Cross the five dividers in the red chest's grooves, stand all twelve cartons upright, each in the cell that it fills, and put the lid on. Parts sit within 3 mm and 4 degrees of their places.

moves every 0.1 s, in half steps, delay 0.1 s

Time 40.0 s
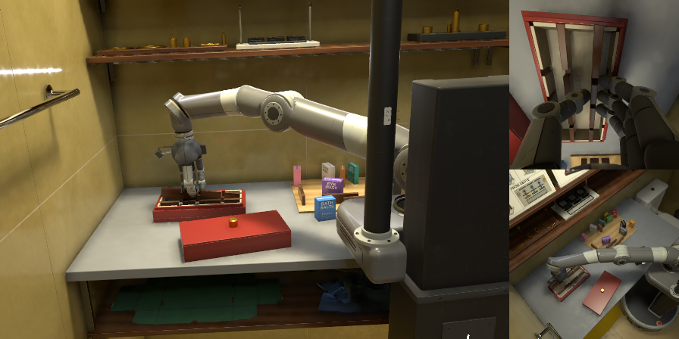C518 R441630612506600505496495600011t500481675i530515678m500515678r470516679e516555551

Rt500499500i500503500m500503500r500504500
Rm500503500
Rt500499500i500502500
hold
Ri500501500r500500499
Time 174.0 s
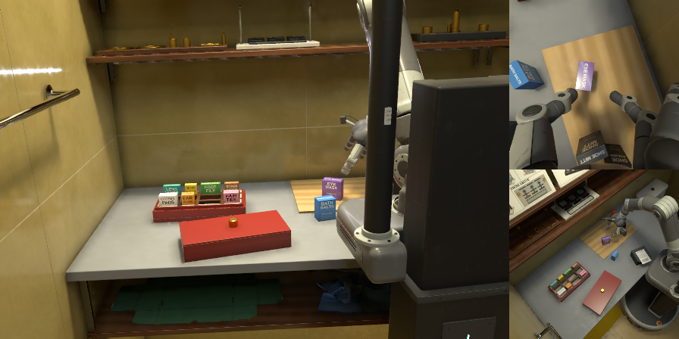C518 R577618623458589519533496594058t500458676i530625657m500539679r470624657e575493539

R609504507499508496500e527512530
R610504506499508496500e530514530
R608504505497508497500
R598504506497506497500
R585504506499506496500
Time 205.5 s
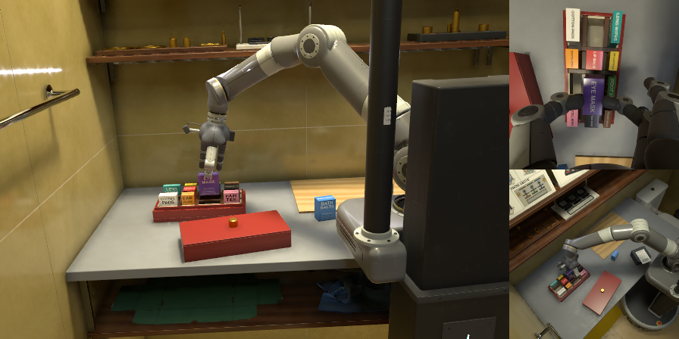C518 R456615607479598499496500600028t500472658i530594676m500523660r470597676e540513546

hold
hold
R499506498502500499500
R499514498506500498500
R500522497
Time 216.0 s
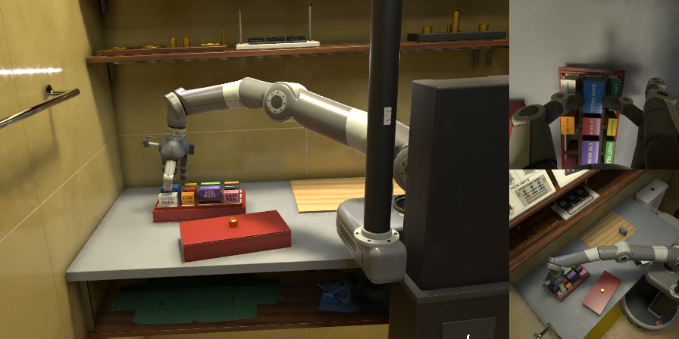C518 R423625606480598500496499600027t500472658i530601675m500523660r470608670e518549551

hold
hold
hold
R500500500t500505497i500506497m500493497
R500502500t500502499i500502499m500497499
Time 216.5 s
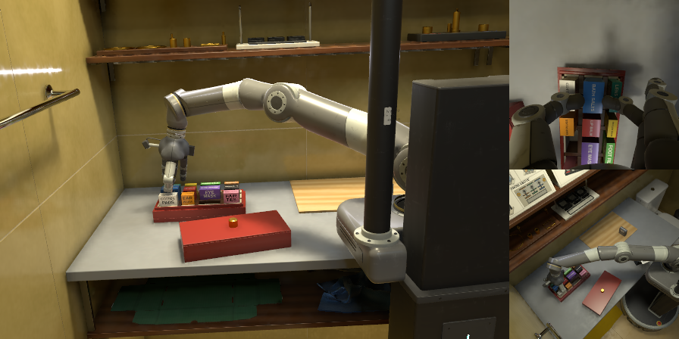C518 R423625606480598500496499600027t500472658i530601674m500523660r470608670e518549551

Rt500499500i500499500m500501500
Rt500497500m500502500
Rt500496500i500498501m500504500
Ri500506497m500505500r500505496
Rt500498500i500515490r500509493
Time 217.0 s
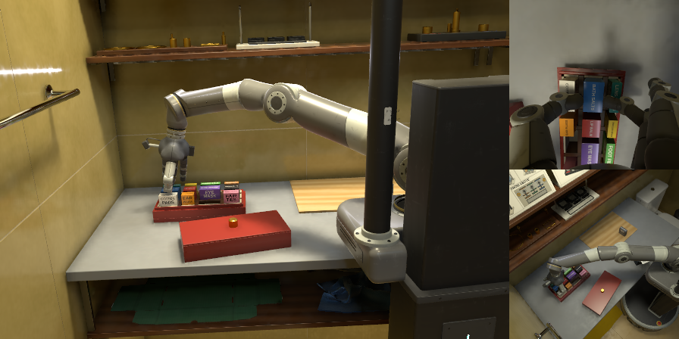C518 R423626606480598500496499600032t500470658i530601674m500525661r470608670e518549551

Rr500513490
R502498499t500503500i500511492m500499500r500512491
R507484499500498500500i500511491r500508493
R520472502500496500500i500509492r500504496
R551474502500488497500i500507494r500503497
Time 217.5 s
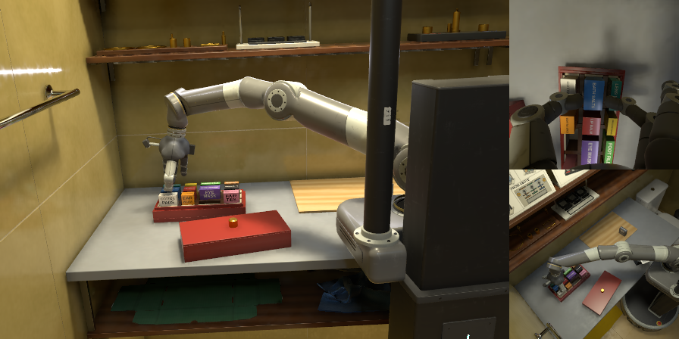C518 R424624606480598500495499600033t500471658i530619662m500527660r470621660e519548551

R579484502501480494500m500499500r500503497
R598492506501476494500r500503497e566418518
R606496506499474493500r500503497
R609498507501472492500r500503497
R609498504501472492500r500503497
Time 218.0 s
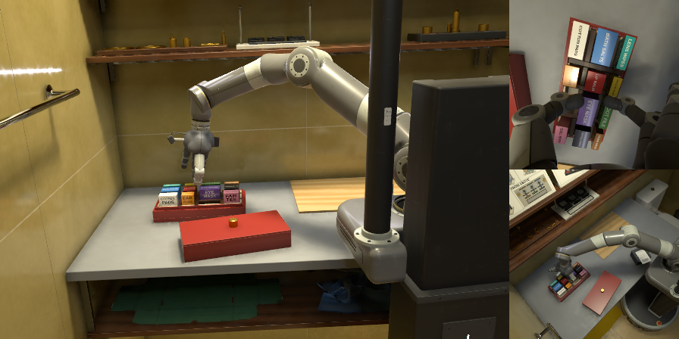C518 R448621607485599497475499597031t500472658i530624657m500526660r470619662e534527554

R609500504501472492500
R610500506501472492500r500507494
R608500505504472492500
R608498505504472492500
R609498504504472492500
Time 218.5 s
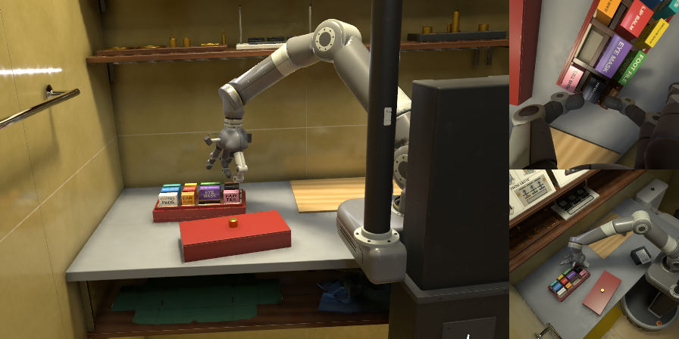C518 R478621608492600498450498586031t500472658i530624657m500526660r470623659e551512553

R609500507502474493500
R608500505502474493500
R608500505505472493500
R610498506505472493500
R610498506505474493500
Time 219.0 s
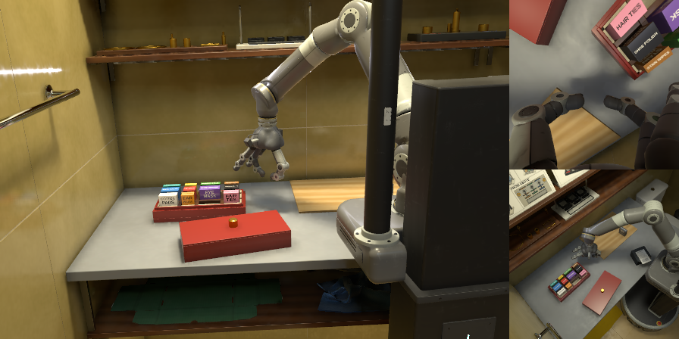C518 R508621609498600501429498570031t500472658i530624657m500526660r470625657e567501549

R608500505505474493500
R606500504505472493500
R609500504506472495500
R610500506505474496500
R609498504505474496500
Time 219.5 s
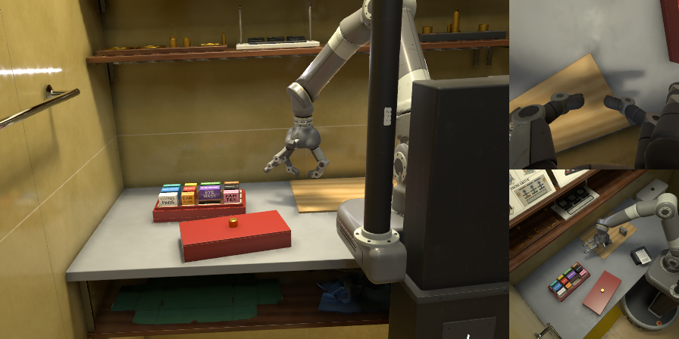C518 R538620610501600506413498549031t500472658i530624657m500526660r470625657e580493541

R608498505506472495500
R608500505507472496500
R610500506507474496500
R610500506506474498500
R609500504506472498500
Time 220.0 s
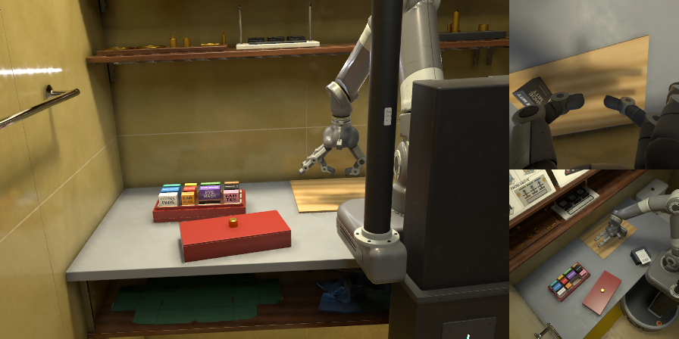C518 R568620612501599513403498524031t500472658i530624657m500526660r470625657e591488533

R609500504507472499500
R608498505507474499500
R599500504506476498500
R585500503506478498500
R564500502504484499500
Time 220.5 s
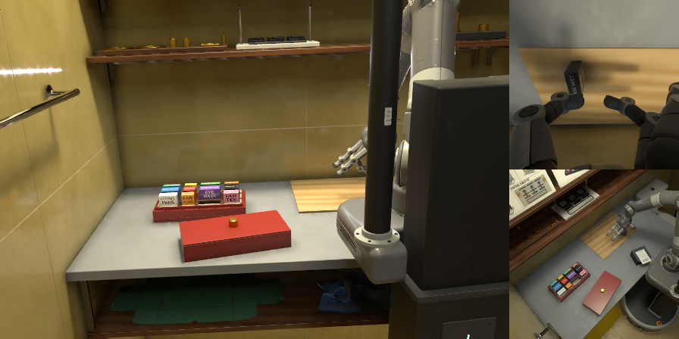C518 R596620613498598519400498499031t500472658i530624657m500526660r470625657e602486527

R542500501503490500500
R521500501502494499500
hold
R500500500
hold
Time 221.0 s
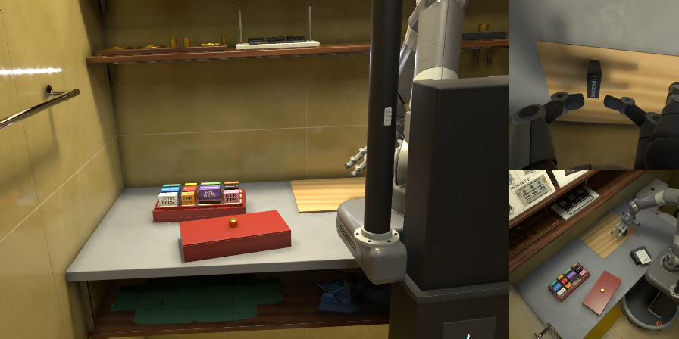C518 R604620613497598521400498491031t500472658i530624657m500526660r470625657e606486525

hold
hold
hold
R499500498
hold
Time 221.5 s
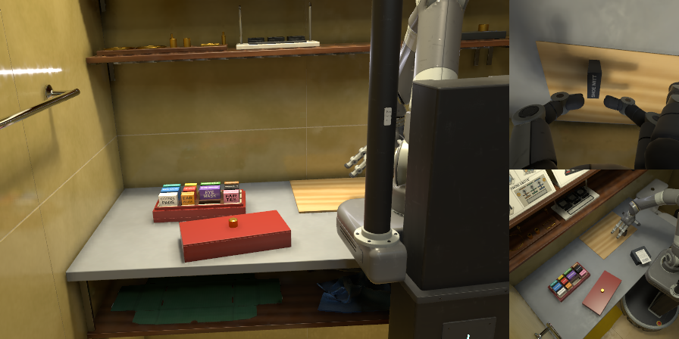C518 R604620613497598521400499492031t500472658i530624657m500526660r470625657e606486525

hold
hold
R501510502e512504508
R501522502
R501530502500502503500
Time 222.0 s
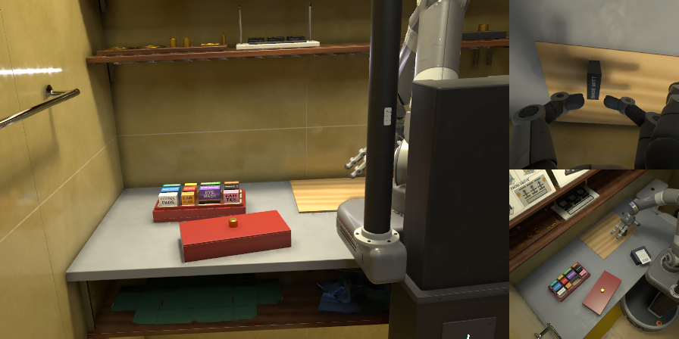C518 R604622613497598521400499492031t500472658i530624657m500526660r470625657e607487526

R498532501
R500526500
R500516500t500504500m500495500
R500508500t500505500
R500504500m500495500
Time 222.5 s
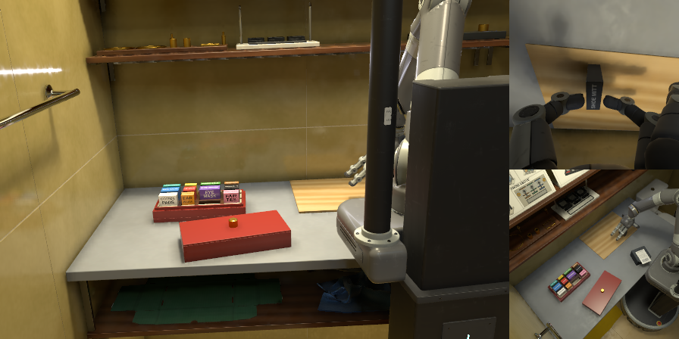C518 R604628613496598520400497492028t500473658i530624657m500524660r470625657e609489531

Rt500504500m500495500
Rm500495500
Rt500503500m500495500
Rt500500499m500498499
Rt500502498i500497503m500494497r500498502
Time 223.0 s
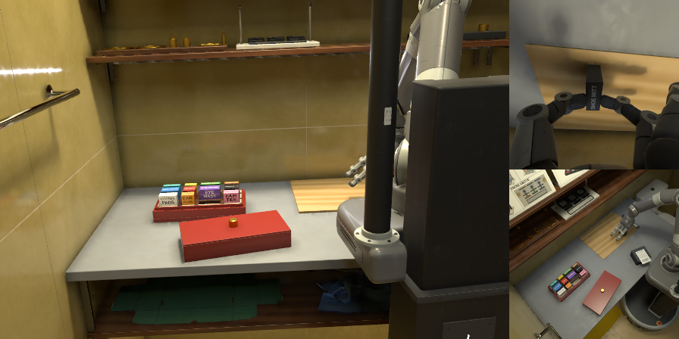C518 R604629613496598521400498492019t500477659i530624657m500519661r470625657e609489531

Rt500504496i500493506m500491494r500493506
R500498500t500505497i500493506m500490495r500490508
R500484500t500507497i500492506m500489495r500491507
R494470499500498500500i500492506r500492506
R468468495500490500500i500492506r500492505
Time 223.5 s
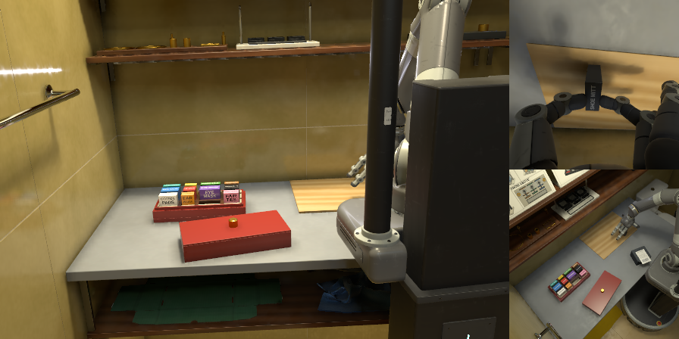C518 R604626613496598521400498492019t500476658i530616664m500518660r470615665e609489530

R438472491500482500500t500507496i500492505m500490495r500492505
R413476488500474500500i500492505r500492505
R402478487500470500500i500493504r500492505
R398480485500470500500i500493504r500492505
R398482485500470500500
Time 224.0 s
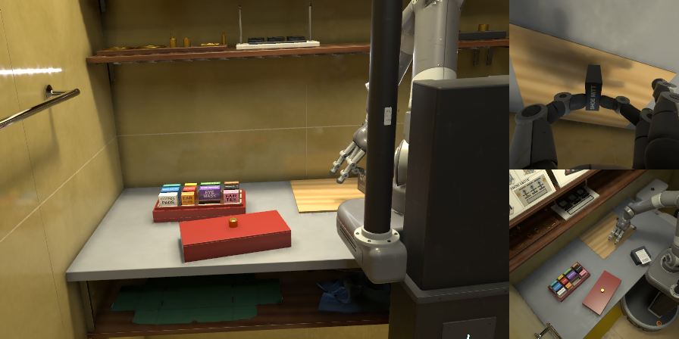C518 R584619611492598520404498471019t500476658i530605672m500518660r470603672e603486525

R398482485500468500500i500495503r500496502
R396482487498468501500
R396482487498470501500
R399484487501470502500
R399482487501468502500r500499500
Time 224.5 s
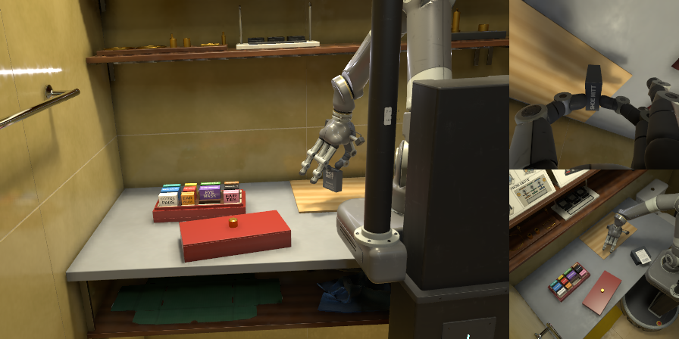C518 R555614607487598516417498445019t500476658i530599675m500518660r470598675e598485525

R397482488498468501500
R396482487498470501500r500498500
R398482485501470502500r500498501
R398482485501470502500
R397482488498468501500
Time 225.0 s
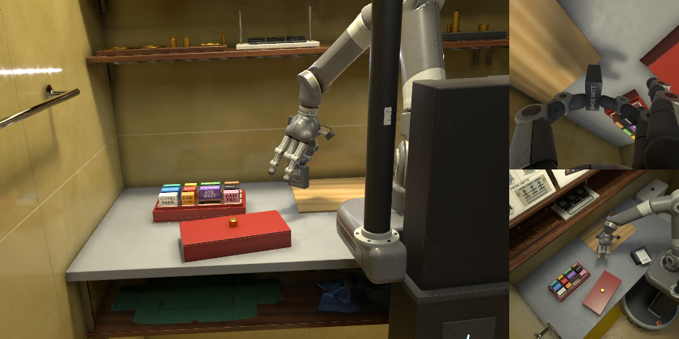C518 R527609603483598512436498423019t500476658i530599675m500518660r470596676e593487531

R397482488498468501500
R398482485501470502500
R398482485501470502500
R396484487500470500500
R397490488498470501500
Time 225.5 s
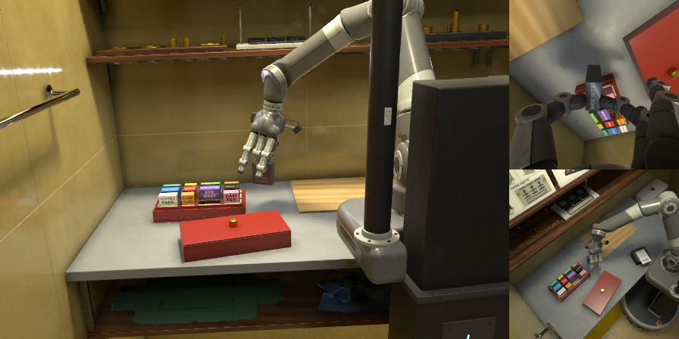C518 R498605600480598506462498408019t500476658i530599675m500518660r470595676e585493542

R396496487500468503500
R396498487501468502500
R395500485501468502500
R395502485501470502500
R403510489501472502500
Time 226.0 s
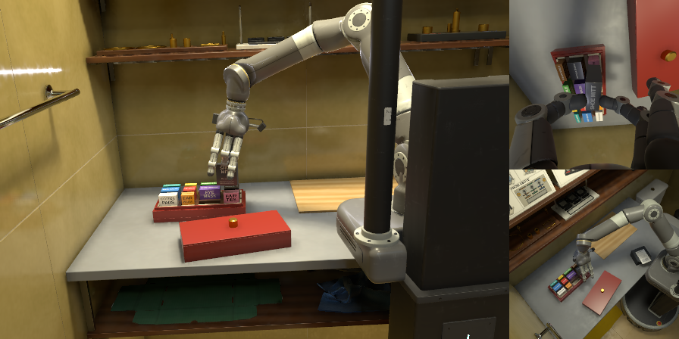C518 R469604596479598499491498400019t500476658i530599675m500518660r470595676e570504554

R432532493501480502500
R466552497500490503500
R490550498
R500536500
R500518500500500500500
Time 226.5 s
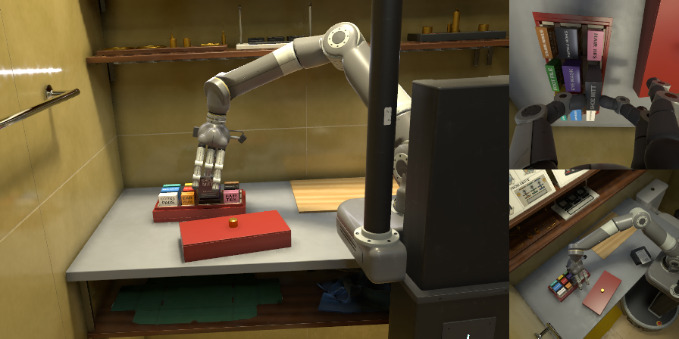C518 R457614595479598497504497400019t500476658i530599675m500518660r470595676e558515561

hold
hold
hold
hold
R500508500503500500500
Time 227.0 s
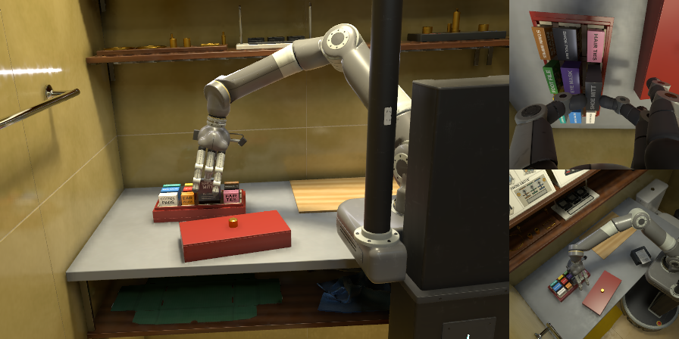C518 R457615595479598496504497400019t500476658i530599675m500518660r470595676e558516562

R502516499504500499500
R500524497
R500528500
R501530502
R500528500
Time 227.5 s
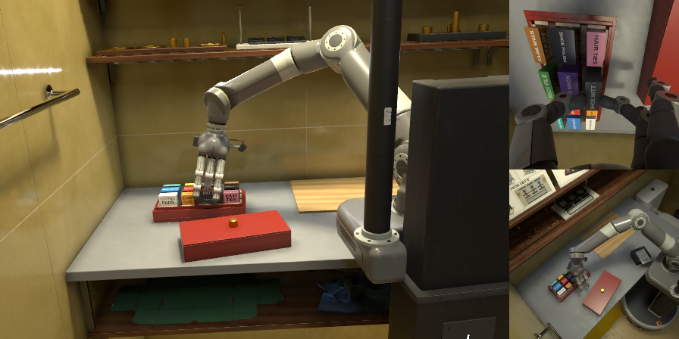C518 R456621595480598498504499400019t500476658i530599675m500518660r470595676e556517562

R499522498
R500514500
R501506502
hold
R500500500
